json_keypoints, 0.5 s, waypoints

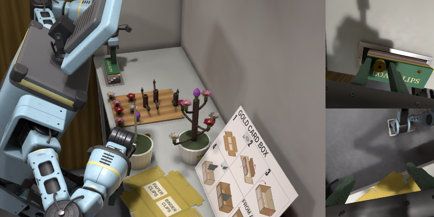R 289 -296 79, -20 0 -98, 0 100 0, 110. L 269 572 67, 0 0 -100, 17 -99 0, 36. Base. Camera 390 -1347 1183, 5 80 -60, 100 -6 0
{"right": {"points": [313.4, -296.3, 196.5, 289.2, -361.2, 78.9, 289.6, -231.2, 79.0]}, "left": {"points": [268.9, 571.9, 187.2, 273.7, 544.7, 67.1, 264.3, 599.9, 67.3]}, "base": [0.0, 0.0, 0.000]}

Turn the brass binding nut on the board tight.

{"left": {"points": [268.1, 572.4, 187.1, 293.8, 559.9, 67.2, 243.5, 584.6, 67.0]}}
